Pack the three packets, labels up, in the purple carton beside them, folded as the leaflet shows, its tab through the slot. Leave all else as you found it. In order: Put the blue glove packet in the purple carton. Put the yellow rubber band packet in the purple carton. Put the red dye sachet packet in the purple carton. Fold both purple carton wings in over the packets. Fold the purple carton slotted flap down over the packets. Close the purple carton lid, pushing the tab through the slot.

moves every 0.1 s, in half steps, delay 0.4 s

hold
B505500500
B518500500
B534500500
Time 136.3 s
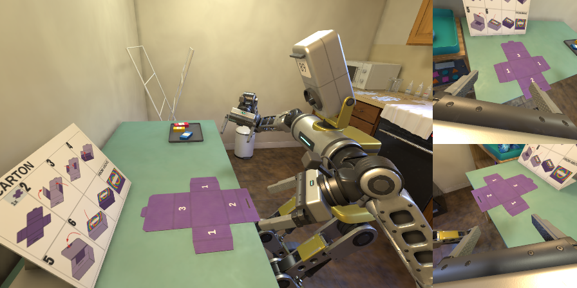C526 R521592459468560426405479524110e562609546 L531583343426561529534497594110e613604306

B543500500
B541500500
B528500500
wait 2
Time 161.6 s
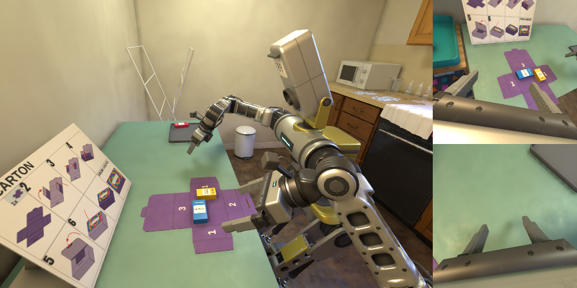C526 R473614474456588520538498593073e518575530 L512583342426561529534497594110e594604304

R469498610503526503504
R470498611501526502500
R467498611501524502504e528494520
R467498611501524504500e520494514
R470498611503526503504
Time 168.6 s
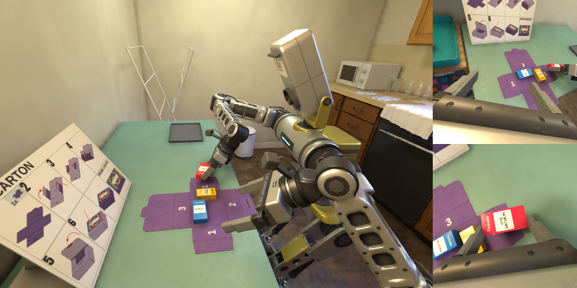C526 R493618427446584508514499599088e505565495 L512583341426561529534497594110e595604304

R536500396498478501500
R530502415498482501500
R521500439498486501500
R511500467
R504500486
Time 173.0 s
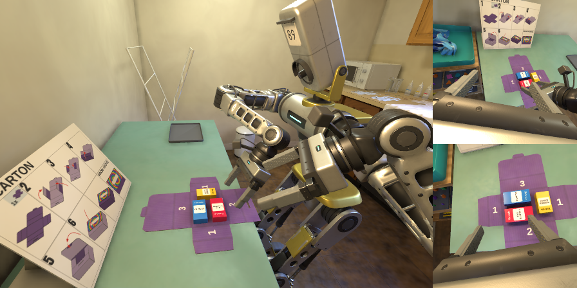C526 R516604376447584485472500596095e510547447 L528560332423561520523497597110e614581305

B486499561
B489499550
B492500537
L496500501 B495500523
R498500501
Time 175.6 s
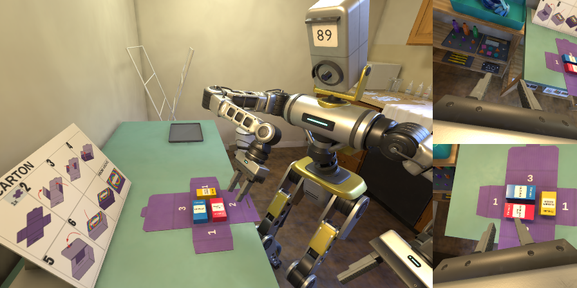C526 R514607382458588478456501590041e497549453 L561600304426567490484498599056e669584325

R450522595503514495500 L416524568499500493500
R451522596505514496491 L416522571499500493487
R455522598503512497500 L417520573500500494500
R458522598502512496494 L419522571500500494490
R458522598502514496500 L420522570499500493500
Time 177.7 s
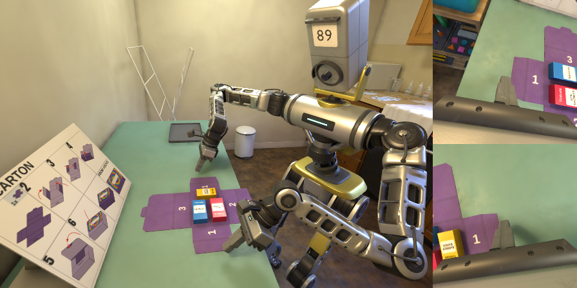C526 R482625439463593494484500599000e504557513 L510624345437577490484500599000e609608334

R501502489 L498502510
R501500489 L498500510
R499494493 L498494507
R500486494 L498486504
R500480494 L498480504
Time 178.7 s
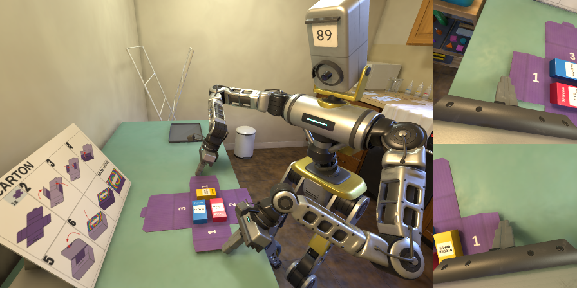C526 R482627437463593495484499599000e502558510 L509626347437577489484501599000e609610335

R504490475 L495488528
R505496466 L493496535
R505500472499500498500 L494502529
R500500497496500498500 L498502510
R497502524492500499500 L502504487
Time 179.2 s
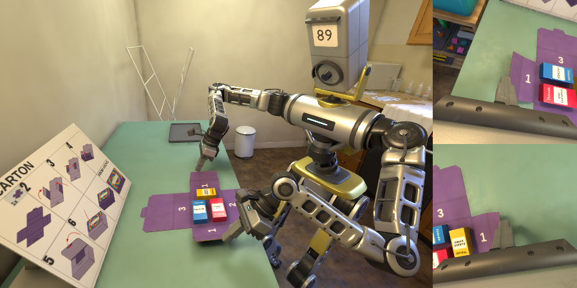C526 R483620434462593495485499599000e502555508 L509619350437577489484501599000e605608335

R495500537487500498500 L503506476
R497496530487500498540 L503508473
R500494494487500498540 L503510476
R506496455490500498540 L504512480
R510500433490500498540 L502512485
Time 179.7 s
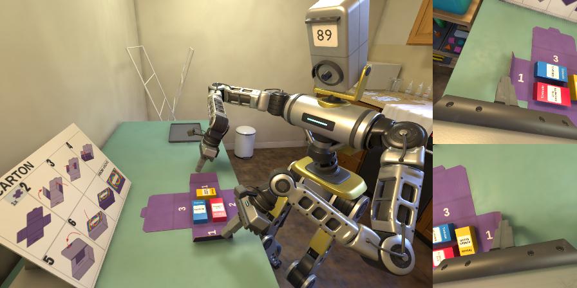C526 R483620433463593491484504599000e501555508 L509619353437577490484500599000e604608336

R511504434492500499540 L501510489
R508504458494500500540 L500508494
R501504483
hold
R500500500
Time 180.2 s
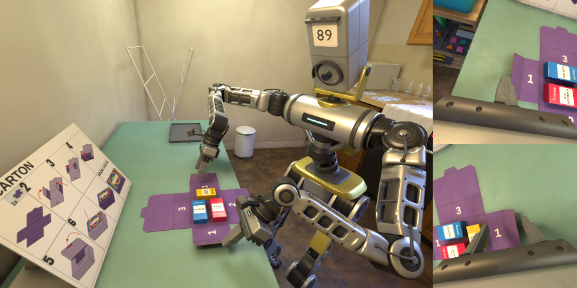C526 R484619426465592481485514598080e502556509 L509622348437577490484500599000e607608334

hold
hold
R501516492e495498488 L500510503
R503530482 L499518508
R503520473 L497510518
R505500469 L495494528
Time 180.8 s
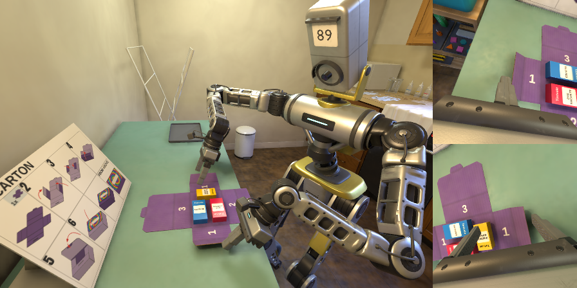C526 R485619422465592480485516598110e500557504 L509623347437577490484500599000e608609334

R506490468 L495488534
R505490469 L496494535
R503492476 L497494530
R504488480497498497500 L496492525
R503478482491498489500 L496484522
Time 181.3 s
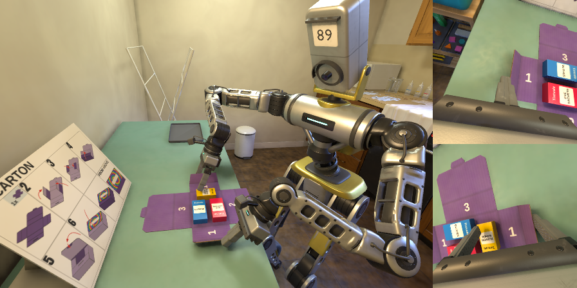C526 R486622416465592480485515598110e497557498 L509623351436576489484500599000e607610336

R501466480483496483500 L496474522
R501460477476496481500 L495470528
R505462472473496481500 L494474532
R505472466483496483500 L493480535e473482500
R507486465497496487500 L493486535e475474490
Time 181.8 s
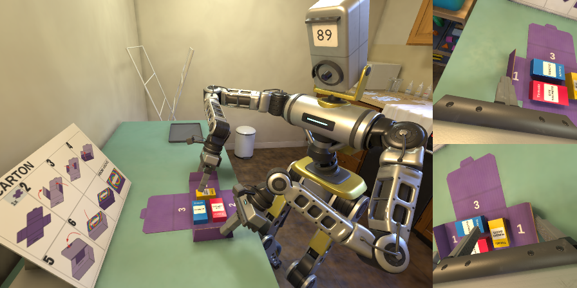C526 R487618411470592476484520597110e496556494 L508620358437577490484500599000e603610338

R504494475 L496492522e484478488
R501498489503498497500 Le492486491
L500500503
hold
hold
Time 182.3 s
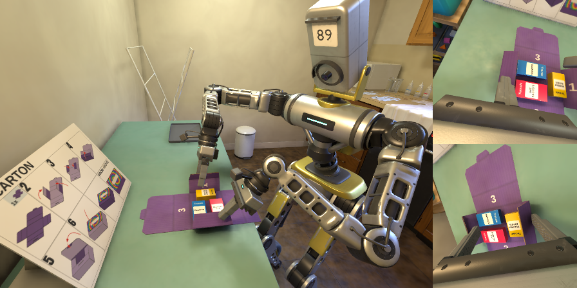C526 R488611403484592463485534593110e497555496 L506615366437577489484501599000e596606339

hold
hold
R500492494500498497500 L500498503500498500500
R499484487502496496500 L500498506500496500500
R500488482503496497500e496486477 L498498513e490492501
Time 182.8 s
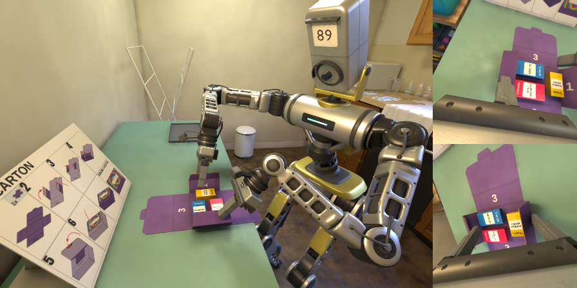C526 R488611402485592464485534593110e496555494 L506614367437577490484500599000e595604337

R504502478505498496500 L497500518e487488498
R506512473506498495500 L496500522e485484498
R505518472509496492500 L495504528e484490503
R503522476515496490500 L494506527e486492505
R501526480522496489500 L496508522e487492503
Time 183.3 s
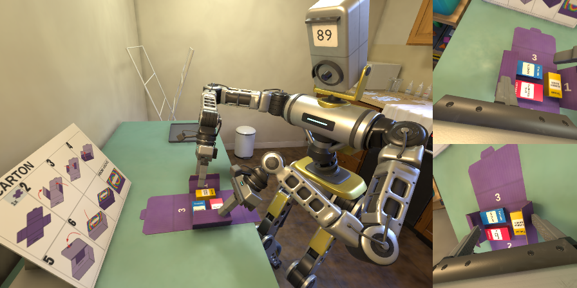C526 R488609400488593466483532593110e495553491 L506614369437577488482500598000e594604338

R501524483526496488500 L496506517e490490501
R502520487526496488500 L498504513e492490497
R500518494524498494500
R499514498521500500500
R498512501517500504500
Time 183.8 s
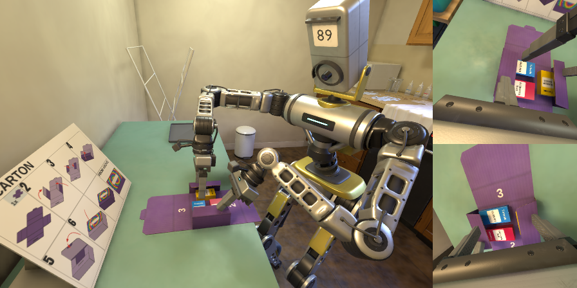C526 R489613393497598479483520596110e494553478 L505615375437576488482500598000e591601338

R497508503511500504500 L500502497
hold
R498502501
hold
hold
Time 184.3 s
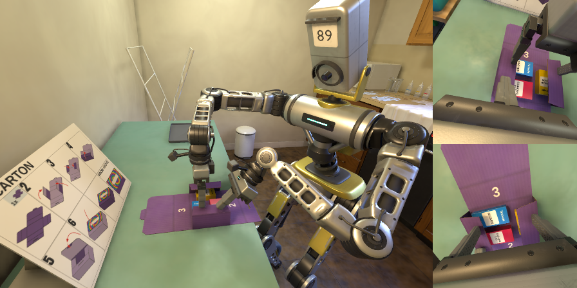C526 R489617392500600499482501598110e494553465 L505615376437576489483500598000e589600338

L509486495
L522474494500498500520
R498502501500500500500 L542482514e507488486
L558502539500498500534e508488485
L569516554e502482485
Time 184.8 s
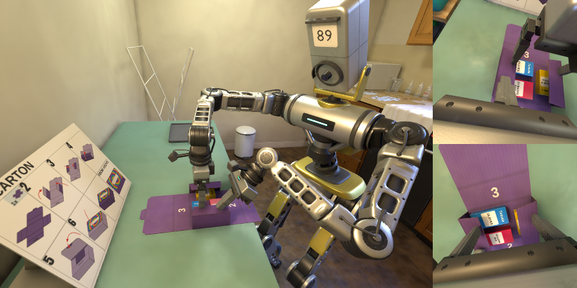C526 R489617392500600500482500598110e495553463 L505615376437577489483500598000e590600337

L571524560502500499519e492474485
L571526560e484468488
L570528558502500499506e475464496
L570534553e473466500
L567540545e471470507
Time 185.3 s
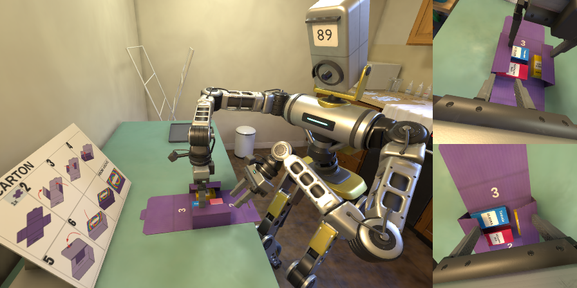C526 R489617392500600500482500598110e495552463 L519614384436576488481500598056e591597334

L553536530499500498500e475476508
L536526519e480482507
L521514511e484484506
L508506506e489486502
L501502502e494490500
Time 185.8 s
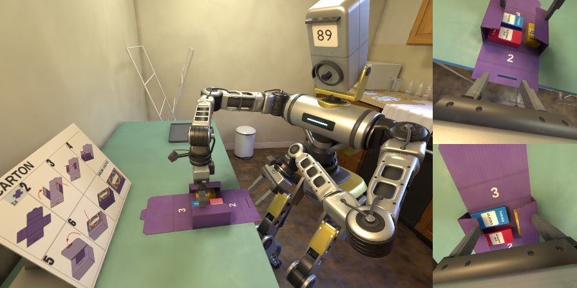C526 R489617392500600501482499598110e495553463 L537623397436576488481500598066e585588333

hold
hold
hold
L500518500e497494500
L500536503e491490502
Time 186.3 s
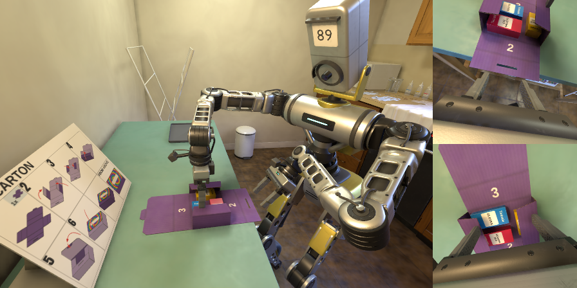C526 R489617392500600500482500598110e495553463 L541626399437576488481500598066e582584334

L496542501e494496502
L489536499
L482522497
L478504496
L483480496
L489460496
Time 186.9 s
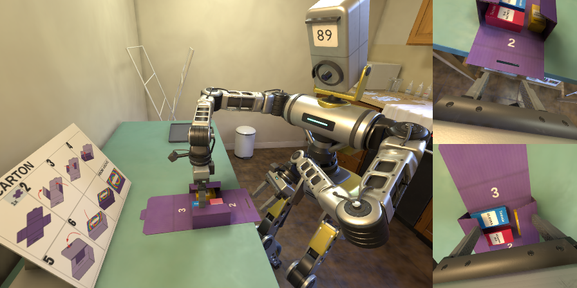C526 R489617392500600500482500598110e495553463 L541632400437576488481500598066e581583335

L487444498
L478432496
L463428495
L451432490e488450495
L440440489
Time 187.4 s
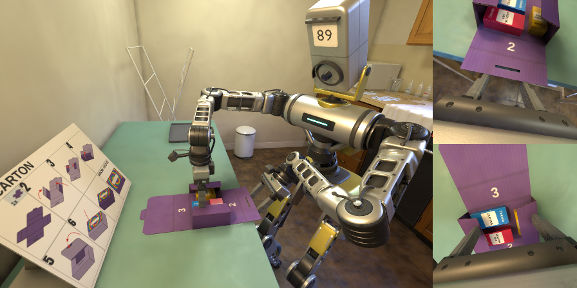C526 R489617392500600500482500598110e495553463 L537630399437577488481500598066e580582334

L434452489
L433466487
L434480486
L443494489
L452504491
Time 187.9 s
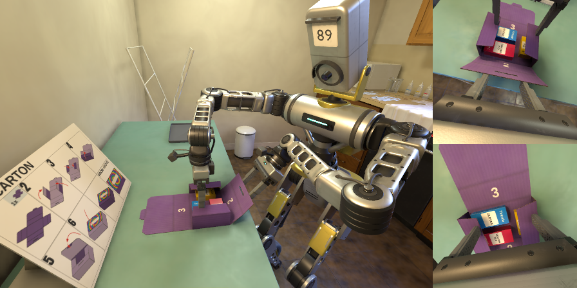C526 R489617392500600500482500598110e495553463 L527613397437577488481500598066e577571333

L465510493
L473516494
L479522494
L483524496
L490520498
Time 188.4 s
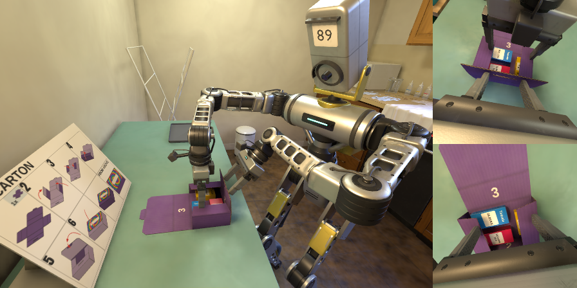C526 R489617392500600500482500598110e495552463 L511609394437577488481500598066e575568335

L496516498
L499516498
L499518498
L500520500
L503522500
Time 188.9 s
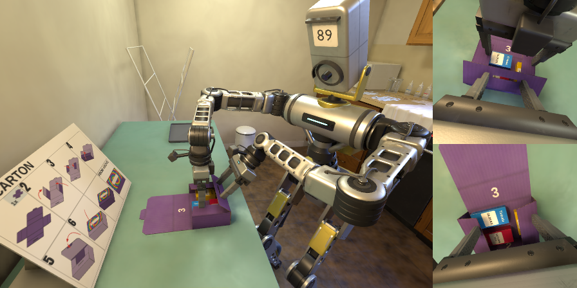C526 R489617392500600500482499598110e495552463 L506612393436576488481500598066e575570336

L503520500
R500502500 L503518500
L503516500
hold
hold
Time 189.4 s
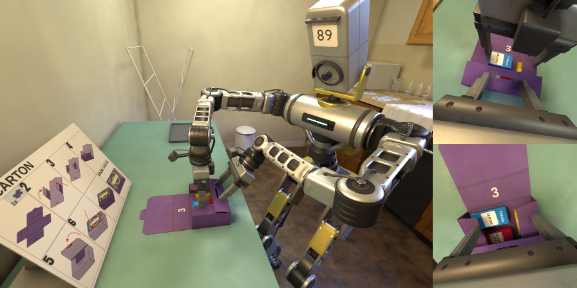C526 R489617392500600500482500598110e495553463 L505614393436576488481500598066e575571336

R485486489500498506500
R465476478498498513485
R434486473496498517500
R407508476496500520472
R391522479496500522500
R388526479494500524486
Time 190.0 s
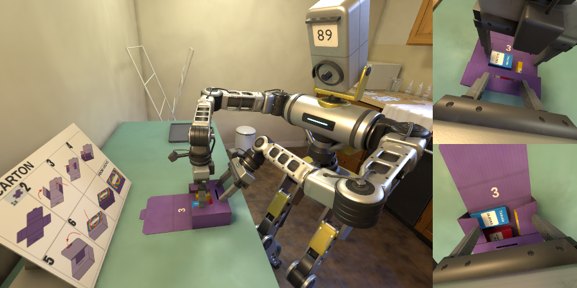C526 R488616392498600500482500598110e495552463 L505615393436576488481500598066e575571336

R388524479494500524500
R394522479496500522493
R413518483497500518500
R436514487498500515500
R462508493
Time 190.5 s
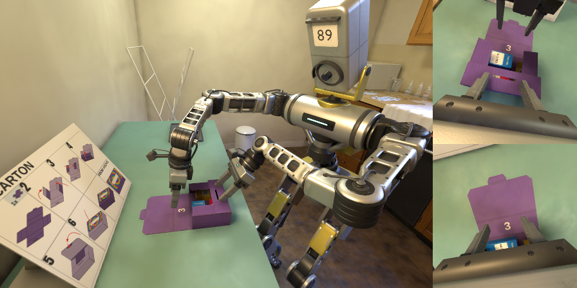C526 R465617385481598496481500598065e496554456 L505615393436576488481500598066e575571336

R483506496
hold
hold
hold
hold
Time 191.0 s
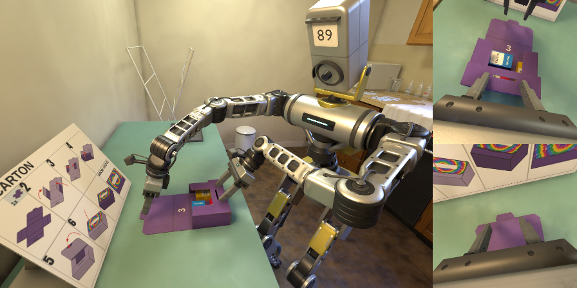C526 R445621382467594494482500598058e499559447 L505615393436576488481500598066e575571336

hold
hold
hold
R497502500
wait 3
R487518498
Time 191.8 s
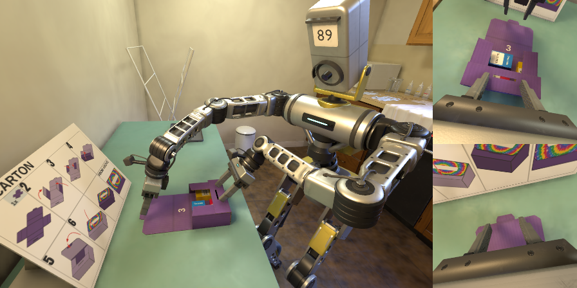C526 R445621381467594494482500598058e499559446 L505615393436576488481500598066e575571336

R476536497
R479538497500502500500
R487530498
R493520498
R497514500
R499508498
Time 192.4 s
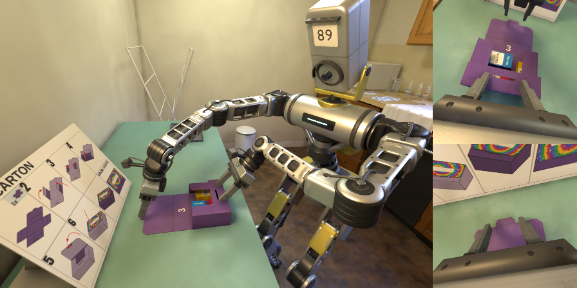C526 R442625381467594494482500598058e501562443 L505615393436576488481500598066e575571336

hold
R497504500500500500482
hold
hold
hold
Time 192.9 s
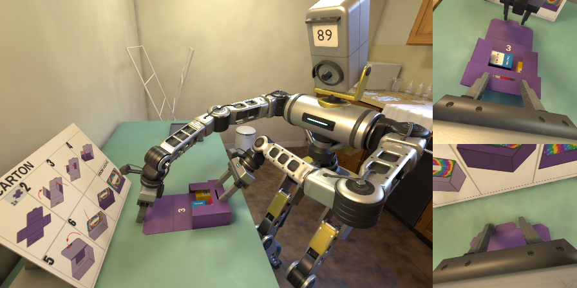C526 R441629381466594494482500598058e503565440 L505615393436576488481500598066e575571336

R498502501500500503500
R500488500499500511500
R501470502497500521490
R510444502495500531500
R520428504493500535500
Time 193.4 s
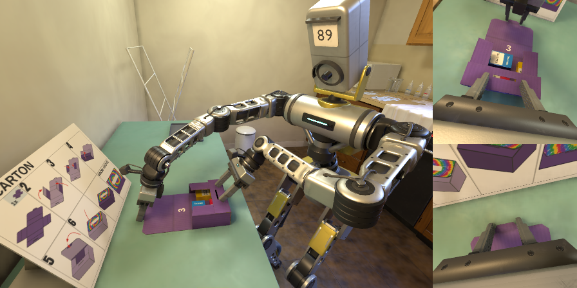C526 R440629381466594494482500598047e503565440 L505615393436576488481500598066e575571336

R535430507495500531500
R543444507497498521500e493450535
R537468505498498513500
R521492503499498508500
R492524497498498515500
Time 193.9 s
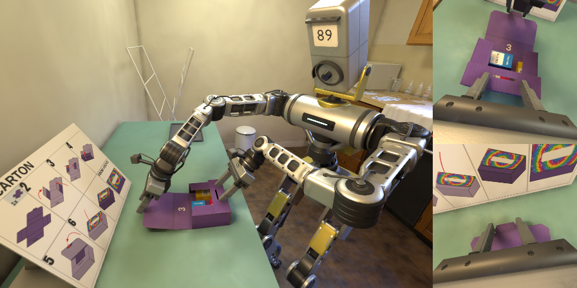C526 R442619381446584490483500598046e497556452 L505615393436576488481500598066e575571336

R468552494497498524500
R465568493497500530500
R475566496497500530500
R486542496497500518500
R493516498
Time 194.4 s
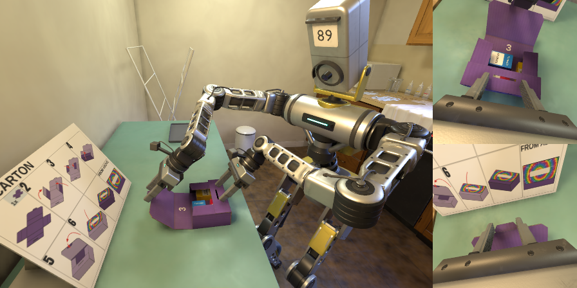C526 R447611382432572488483500598046e496550457 L505615393436576488481500598066e575571336

R496502498501500502500
hold
R497502500501500502511
hold
hold
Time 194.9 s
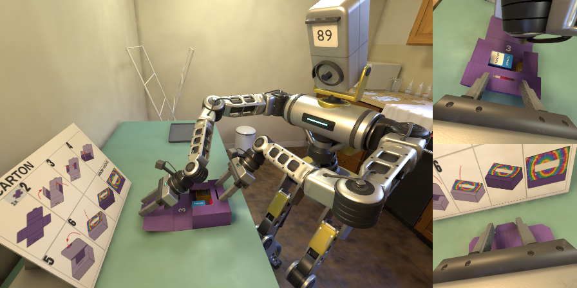C526 R442623381420558485482500598046e497559453 L505615393436576488481500598066e575571336

hold
R496504498502500496500
R487506498504500483500
R478508496506500468495
R472508495507500462500
R473508494507500459466
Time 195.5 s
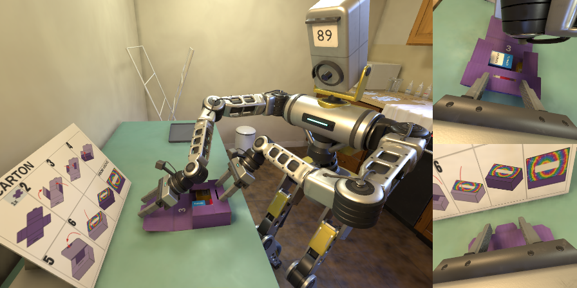C526 R442623381419557485482500598057e497559453 L505615393436576488481500598066e575571336

R486508496507500459500
R499506498505500461478
R508504501507500462500
R513504502508498466500
R515500502504498480500
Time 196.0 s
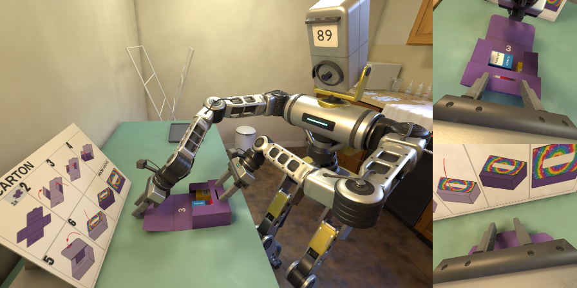C526 R436625380437577489483499598022e498560449 L505615393436576488481500598066e575571336

R515498502
R517502504500500497500
R522510504
R521512503
R518512503
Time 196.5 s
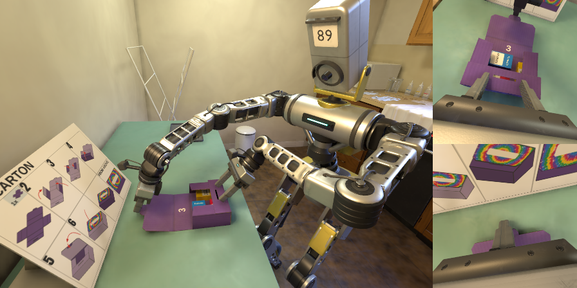C526 R438625381462592493482500598000e502562441 L505615393436576488481500598066e575571336

R514512501
R510510502
hold
R503506500
R502504499
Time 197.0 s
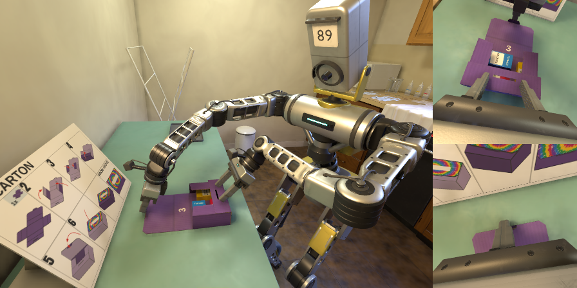C526 R443626382463593493482500598000e500561446 L505615393436576488481500598066e575571336

hold
hold
hold
R492502499502500496500
R485502498502500493500
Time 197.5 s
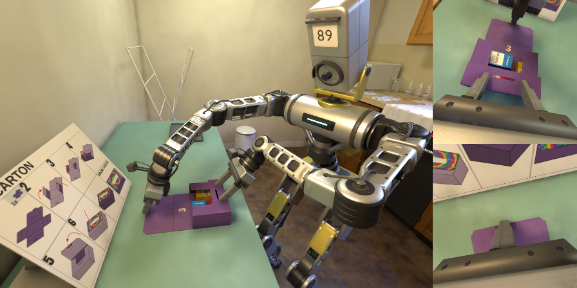C526 R444627382463593493482500598000e499561447 L505615393436576488481500598066e575571336

R480506496502500490500
R483510496502500490500
R496510498502500490500
R507502502501500492500
R510482502501500492500
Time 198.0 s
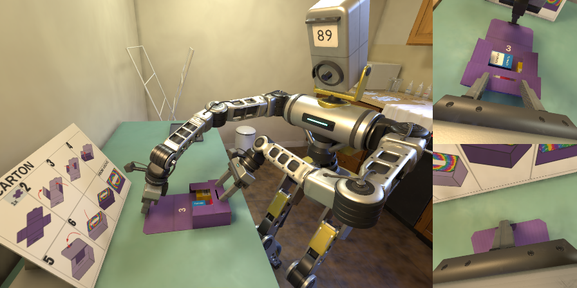C526 R443628382465594494482500598000e500562444 L505615393436576488481500598066e575571336

R514464504504500489500
R530444503505498482500
R546436507506500473500
R565444510505500466500
R577460512507500462500
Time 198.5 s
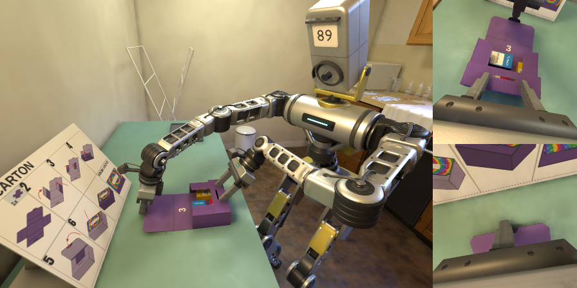C526 R442627381473596495482500598000e504564438 L505615393436576488482500598066e575571336

R585484515508500461500 L502516499
R584510517508502464500
R549552513504516475500
R511578506501530489500
R494566502500538497500
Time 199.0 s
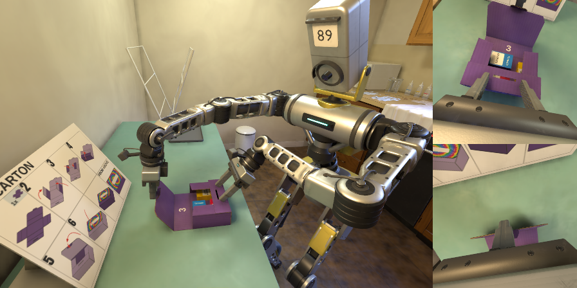C526 R454613384496600499482500598000e503556439 L505615393436576488482500598066e575571336

R496532501500538500500
R508490503498530504500
R524462503495520510500
R541452504488512513500e470460585 Le500506503
R554456503482504513500
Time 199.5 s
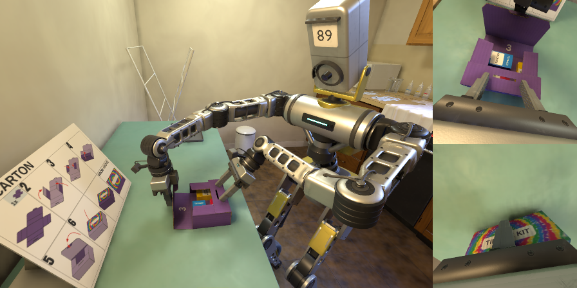C526 R464624386514599500500500600000e501562443 L505615393436576488482500598066e575571336

R566466503475502514500
R572476503468502515500
R571486505468500512500
R561494503473500508500
R528502499484500503500
